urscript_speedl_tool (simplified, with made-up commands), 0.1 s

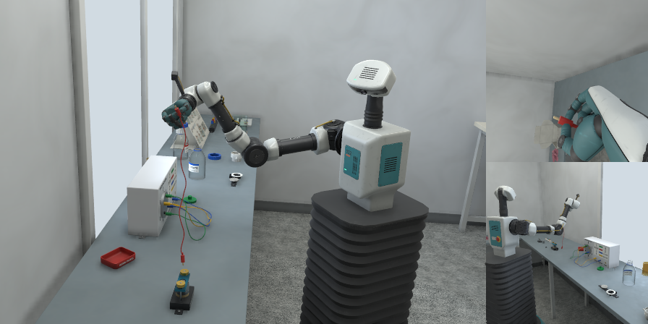R -183 359 1518, 36 -15 -92, -78 50 -39, 1, tips 17 35 106, 19 56 108, 7 45 62, -10 43 55, -22 42 51. Base. Camera 896, 2 32 95, 100 -5 0

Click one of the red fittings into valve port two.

speedl(in_tool([0.000, 0.000, 0.000, 0.00, 0.00, 0.00]), a=5)
rq_move(255)
set_thumb([0.000, 0.000, 0.000])
set_index([0.000, 0.000, 0.000])
set_middle([0.000, 0.000, 0.000])
set_ring([0.000, 0.000, 0.000])
set_little([0.000, 0.000, 0.000])
set_base([0.000, 0.000, 0.00])
